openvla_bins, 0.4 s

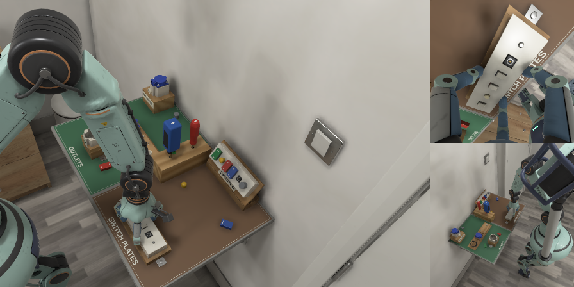R -217 229 1012, -15 65 75, -81 36 -47, 75, tips 0 -45 147, 39 25 147, -38 25 147. Base. Camera 1776, 14 -66 -74

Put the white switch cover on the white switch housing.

128 128 128 128 128 128 177 128 116 128 138 134 128 118 134 128 128 128 128
